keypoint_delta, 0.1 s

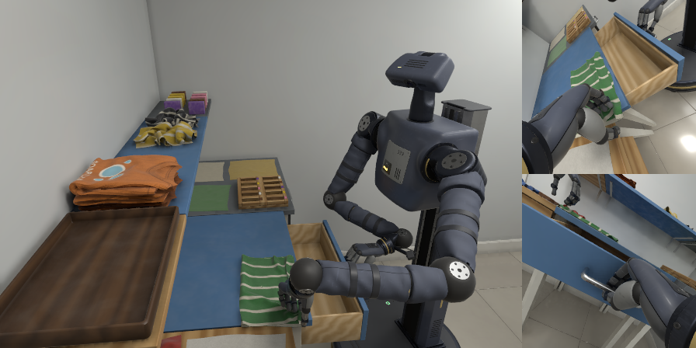R 302 849 1028, -55 80 -23, -81 -58 -7, 0, tips 15 40 123, 17 51 124, 5 48 122, -13 48 122, -29 54 110. L 87 715 707, 0 100 -7, 12 -7 -99, 40, tips 15 -19 124, 21 -74 125, 4 -74 126, -12 -75 122, -28 -77 109. Base. Camera 1556, -1 41 91, 100 2 0

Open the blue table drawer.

R507495503504502499503503499t504527487i502486493m500497499r500501500l502496499 L501499501t500500500i500500500m500500500r500501500l500500500 B500500500
